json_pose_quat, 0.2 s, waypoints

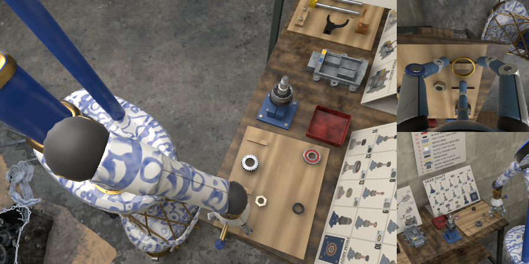R 430 78 39, -1 1 -100, -95 30 1, 62, tips 0 -39 147, 34 20 147, -34 20 147. Base. Camera 511 -13 919, -32 27 -91, 83 55 -13
{"arm": {"position": [0.430, 0.078, 0.039], "rotation": [0.001, 0.591, -0.806, -0.004], "gripper": 0.062, "thumb": [0.000, -0.039, 0.147], "index": [0.034, 0.020, 0.147], "middle": [-0.034, 0.020, 0.147]}, "base": [0.000, 0.000, 0.000]}

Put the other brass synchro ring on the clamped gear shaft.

{"arm": {"position": [0.429, 0.077, 0.030], "rotation": [0.000, 0.591, -0.806, -0.003], "thumb": [0.000, -0.038, 0.147], "index": [0.033, 0.019, 0.147], "middle": [-0.033, 0.019, 0.146]}}
